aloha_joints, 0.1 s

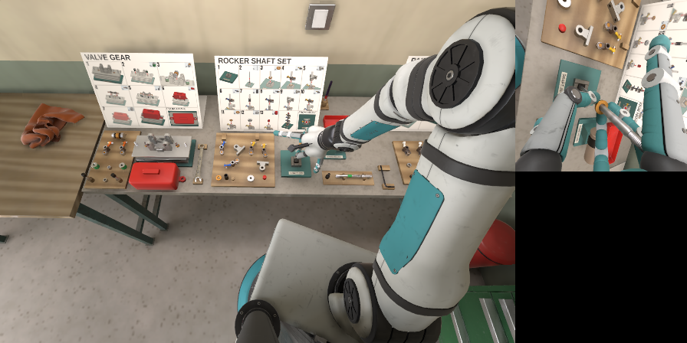R joints -19 26 132 99 19 -62, 484 231 970, 27 43 -86, 94 -29 16, 17, tips 0 -16 146, 101 -33 139, 10 14 146, -9 13 145, -99 -32 140. Torso joints 780. Base. Camera -1 210 1705, 41 16 -90, 36 -93 0
[-0.330, 0.449, 2.312, 1.733, 0.328, -1.081, 0.11, 0.000, -0.016, 0.146, 0.101, -0.033, 0.139, 0.010, 0.014, 0.146, -0.009, 0.013, 0.145, -0.099, -0.032, 0.140, 0.780, 0.000, 0.000, 0.000]

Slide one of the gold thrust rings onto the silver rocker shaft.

[-0.327, 0.533, 2.300, 1.948, 0.356, -1.310, 0.09, 0.000, -0.014, 0.145, 0.105, -0.035, 0.135, 0.009, 0.012, 0.145, -0.008, 0.012, 0.145, -0.101, -0.033, 0.138, 0.780, 0.000, 0.000, 0.000]
